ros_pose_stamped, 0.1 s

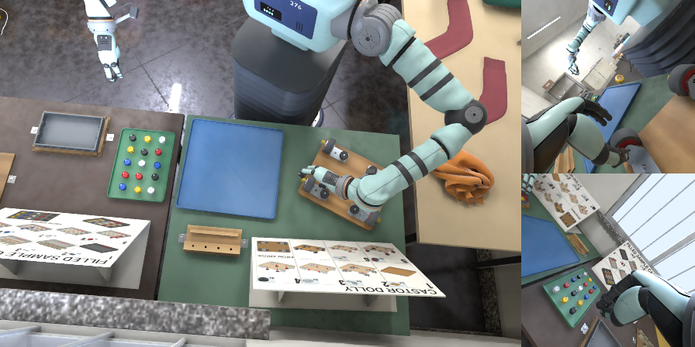R 473 -296 212, 14 8 -99, 81 57 17, 0, tips 9 36 102, 19 38 104, 2 42 106. L 392 296 80, 0 -26 -97, -2 96 -26, 49, tips 13 -8 104, 18 -70 105, 3 -70 105. Base. Camera 779 283 1065, -31 -12 -94, -52 85 6
right_pose: {position: {x: 0.4726, y: -0.2961, z: 0.2124}, orientation: {x: 0.459, y: 0.884, z: 0.071, w: 0.044}}
right_gripper: {position: 0.0000}
right_thumb: {thumb_x: 0.0087, thumb_y: 0.0363, thumb_z: 0.1017}
right_index: {index_x: 0.0185, index_y: 0.0381, index_z: 0.1040}
right_middle: {middle_x: 0.0021, middle_y: 0.0424, middle_z: 0.1059}
left_pose: {position: {x: 0.3923, y: 0.2957, z: 0.0800}, orientation: {x: -0.012, y: 0.991, z: -0.132, w: 0.000}}
left_gripper: {position: 0.0494}
left_thumb: {thumb_x: 0.0125, thumb_y: -0.0083, thumb_z: 0.1041}
left_index: {index_x: 0.0177, index_y: -0.0701, index_z: 0.1053}
left_middle: {middle_x: 0.0031, middle_y: -0.0705, middle_z: 0.1050}
base: {forward: 0.0000, left: 0.0000, turn_left: 0.000}

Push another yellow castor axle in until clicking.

right_pose: {position: {x: 0.4725, y: -0.2961, z: 0.2124}, orientation: {x: 0.459, y: 0.884, z: 0.071, w: 0.044}}
right_thumb: {thumb_x: 0.0086, thumb_y: 0.0368, thumb_z: 0.1016}
right_index: {index_x: 0.0183, index_y: 0.0374, index_z: 0.1037}
right_middle: {middle_x: 0.0028, middle_y: 0.0410, middle_z: 0.1053}
left_pose: {position: {x: 0.3925, y: 0.2905, z: 0.0752}, orientation: {x: -0.013, y: 0.991, z: -0.134, w: 0.003}}
left_thumb: {thumb_x: 0.0125, thumb_y: -0.0083, thumb_z: 0.1040}
left_index: {index_x: 0.0177, index_y: -0.0703, index_z: 0.1053}
left_middle: {middle_x: 0.0031, middle_y: -0.0706, middle_z: 0.1050}
base: {forward: 0.0000, left: 0.0001, turn_left: 0.000}
